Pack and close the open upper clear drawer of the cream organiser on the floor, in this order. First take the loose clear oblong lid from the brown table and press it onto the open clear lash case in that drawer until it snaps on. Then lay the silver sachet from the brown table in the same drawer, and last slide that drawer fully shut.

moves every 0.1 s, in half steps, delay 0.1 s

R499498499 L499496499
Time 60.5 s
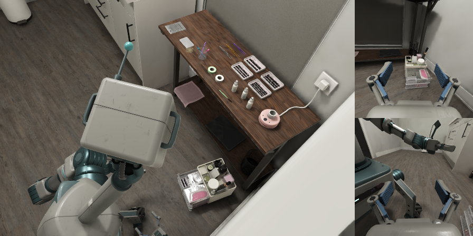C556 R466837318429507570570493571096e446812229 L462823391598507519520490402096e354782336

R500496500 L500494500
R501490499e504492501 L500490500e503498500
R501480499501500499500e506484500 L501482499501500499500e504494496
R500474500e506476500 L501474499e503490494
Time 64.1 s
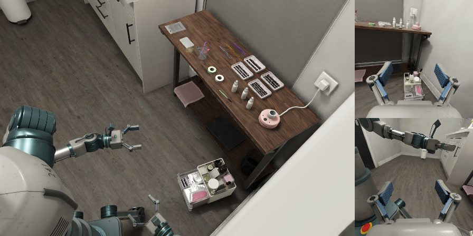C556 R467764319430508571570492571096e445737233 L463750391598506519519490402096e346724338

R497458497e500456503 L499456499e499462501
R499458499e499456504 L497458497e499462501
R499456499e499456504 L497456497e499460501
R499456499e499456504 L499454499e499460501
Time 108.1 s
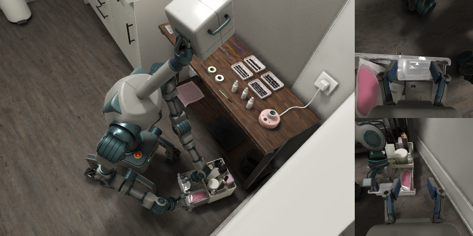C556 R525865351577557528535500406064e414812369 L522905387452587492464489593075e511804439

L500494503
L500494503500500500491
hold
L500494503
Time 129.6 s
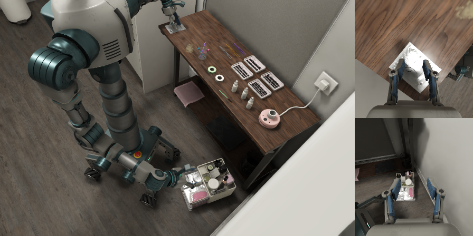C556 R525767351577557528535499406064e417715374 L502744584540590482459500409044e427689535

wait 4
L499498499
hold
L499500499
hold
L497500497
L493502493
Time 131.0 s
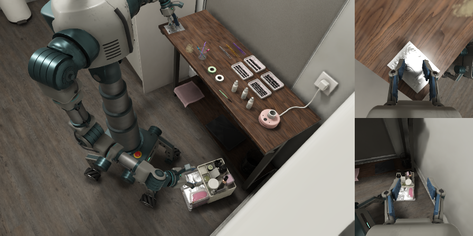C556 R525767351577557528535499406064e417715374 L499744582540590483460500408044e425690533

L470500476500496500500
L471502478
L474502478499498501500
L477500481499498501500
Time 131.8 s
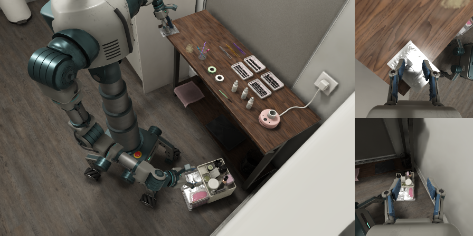C556 R525767351577557528535499406064e417715374 L491744576541590485464501407044e416690525

hold
L499494496499500501504
L499484496500500500500
L497468497503502497500
L493460496506504494500
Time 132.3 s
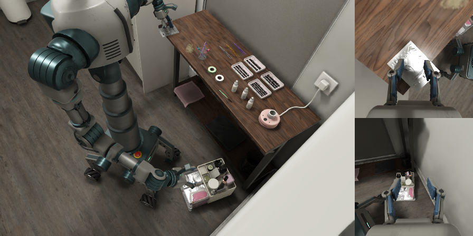C556 R525767351577557528535499406064e417715374 L491743575541590485464501407048e416690525

L483464492513510490500
L473474488521516487500
L469482486525518483500
L470486485527518481500
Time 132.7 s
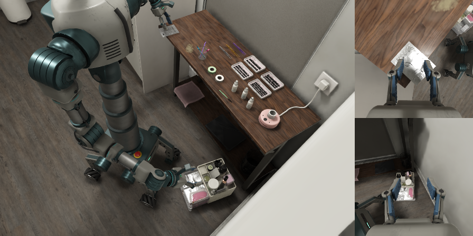C556 R525767351577557528535499406064e417715374 L488736574546588490458512410048e410688520

L470488485527520481500
L469490486527520481500
L469490486527518481500
L470490485525518483500
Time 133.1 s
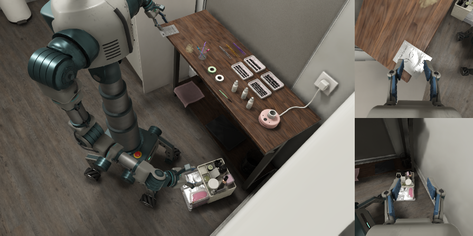C556 R525767351577557528535499406064e417715374 L481734571557582499449535422048e403688508

L473492485527516481500
L473494488527514481500
L476498488529514481500
L479500490528512483500
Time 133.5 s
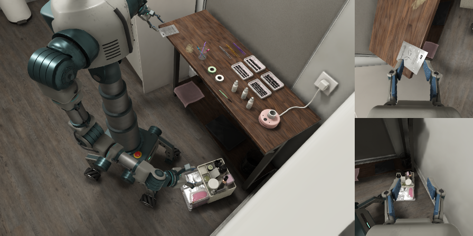C556 R525767351577557528535499406064e417715374 L475733568568573507446556437048e399688496

L489500495517506488500e528530457
L496498499507502496500e552552467
Le566558472
Le570554479
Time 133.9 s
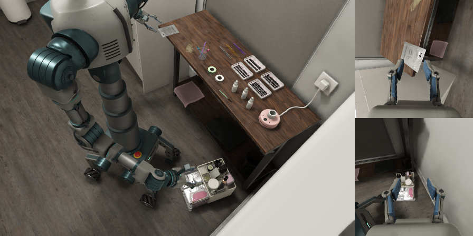C556 R525767351577557528535499406064e417715374 L473733567574566513449569448048e404694486

Le573550485
Le578546489
Le582542493
L500498500e585538499
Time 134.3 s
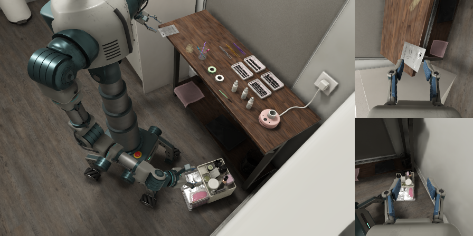C556 R525767351577557528535499406064e417715374 L473733567574566513449569449048e419705482

L499500499500500500496e585534502
L494502497508502494500e559522491
L490508496522504486494
L486514495529504481500
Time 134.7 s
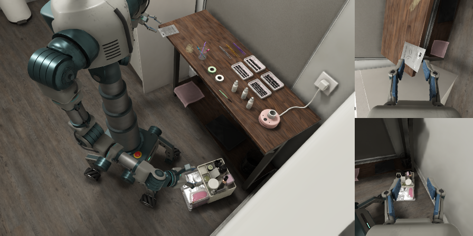C556 R525767351577557528535499406064e417715374 L472734567576564514449571451044e435711481

L487516496531500480496
L491522497531498480500
L496526499531496480496
L497530500529492481500
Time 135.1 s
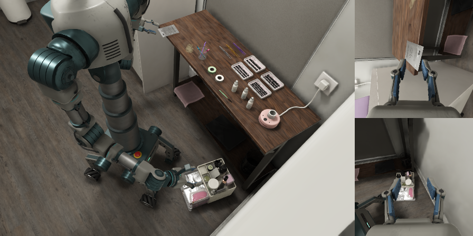C556 R525767351577557528535499406064e417715374 L470738566584548525461586469038e438712474

L497532500529490481500
L499528501525490483500
L500520503518492487500
L500510500511496494500
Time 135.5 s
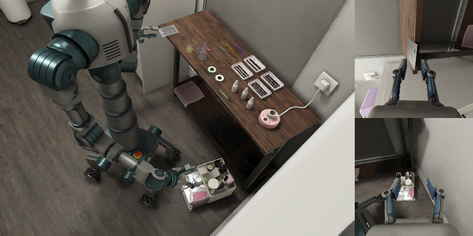C556 R525767351577557528535499406064e417715374 L470745566588528539475596486034e444713471

L500502500504498499497
hold
L497498500
hold
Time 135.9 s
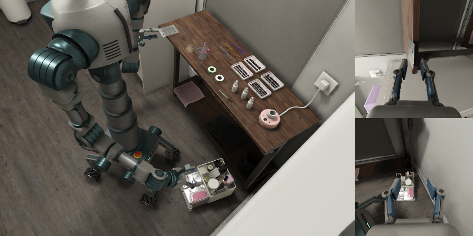C556 R525767351577557528535499406064e417715374 L470747566588524542478597490031e445713471

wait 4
L499498501
L500498503
hold
hold
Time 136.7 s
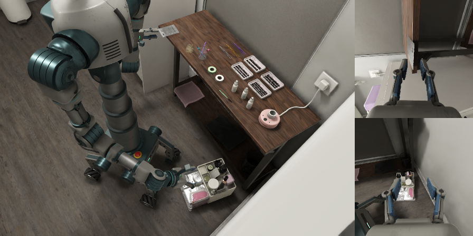C556 R525767351577557528535499406064e417715374 L470747567588524542478597490031e445713471

hold
L504498501e510502504
L510498504
L518500507
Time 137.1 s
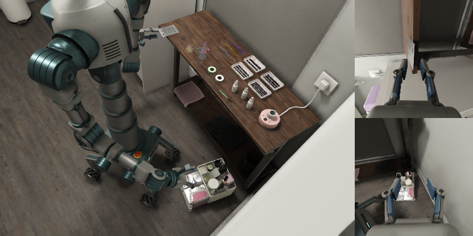C556 R525767351577557528535499406064e417715374 L471747567588524542478597490031e446713472

L524500510
L527502512
L527502512
L521500510
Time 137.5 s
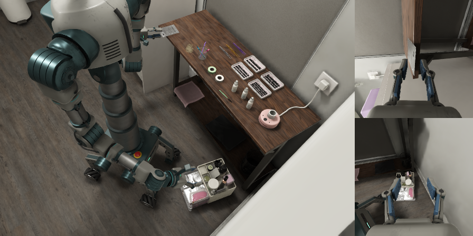C556 R525767351577557528535499406064e417715374 L475747569588524541478597490031e449714473

L514498505
hold
hold
hold
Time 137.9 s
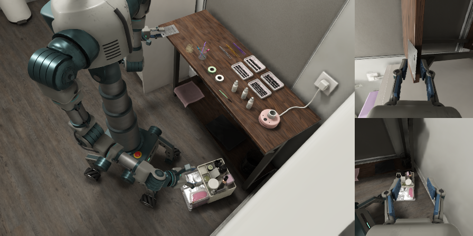C556 R525767351577557528535499406064e417715374 L479748570588524542478597490031e450714474

hold
L497498500500500500469
hold
hold
hold
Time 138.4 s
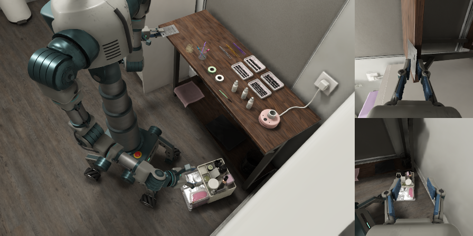C556 R525767351577557528535499406064e417715374 L479748570588524542478597490006e450714474

hold
hold
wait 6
L499496499
L497492497
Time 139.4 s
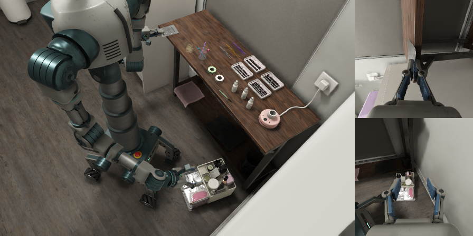C556 R525767351577557528535499406064e417715374 L479748570588524542478597490001e450714474

L496486496
L490474493
L486464489
L484458488
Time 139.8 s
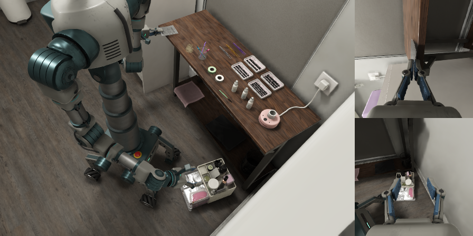C556 R525767351577557528535499406064e417715374 L478744569588524542478597490001e450714472

L486460489
L489470492
L491480494e500500497
hold
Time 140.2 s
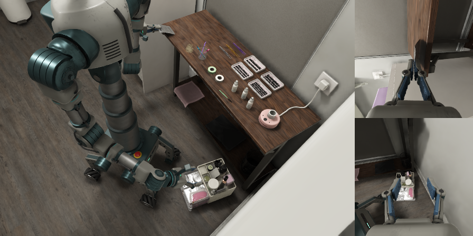C556 R525767351577557528535499406064e417715374 L475737567588524542478597490001e447713469

hold
hold
hold
hold
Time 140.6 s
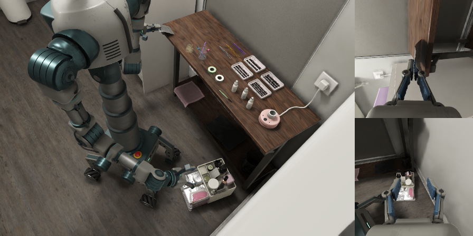C556 R525767351577557528535499406064e417715374 L475737567588524542478597490001e448713469

hold
hold
hold
hold
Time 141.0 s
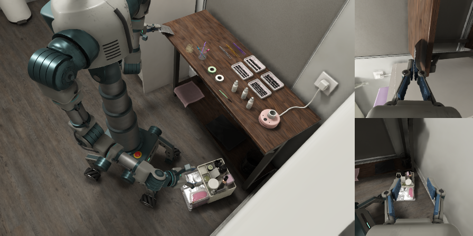C556 R525767351577557528535499406064e417715374 L475737567588524542478597490001e448713469

hold
L499496499500502500500
L500492492499508501500
L501488484500516503500
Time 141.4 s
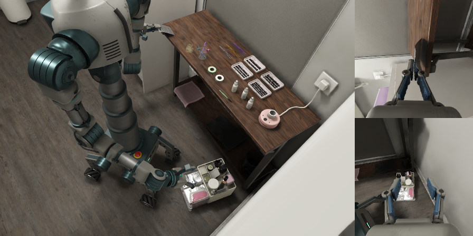C556 R525767351577557528535499406064e417715374 L475736567588524540478597490001e448713469

L504484476500524506500
L505480469500532506500
L505478463499536507500
L505480460499536507500
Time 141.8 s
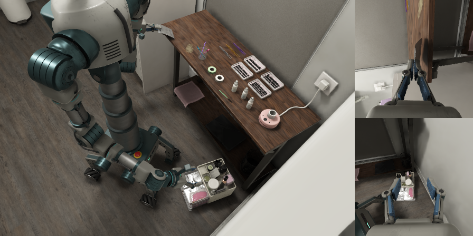C556 R525767351577557528535499406064e417715374 L476733561593528523472596494001e442712471

L506482459502536507500
L508482457502538507500e479496519
L511484455500538506500
L512486453500536506500
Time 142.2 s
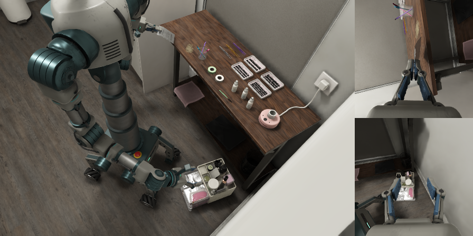C556 R525767351577557528535499406064e417715374 L478730552594533498467594503001e436711474

L513490449500536506500
L516492443500536506500
L522498437500536506500e472490500
L526502430502536507500e456482496
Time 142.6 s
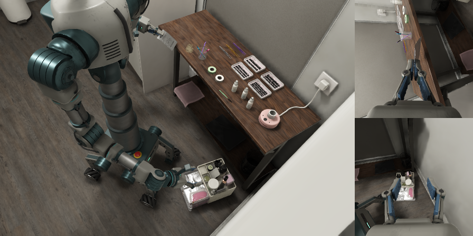C556 R525767351577557528535499406064e417715374 L481728540589537474464593512001e432710476

L533512420501536504500e446476492
L538518412503536503500e446474492
L541522406503536503500e449474498
L542524405503534503500e453476505
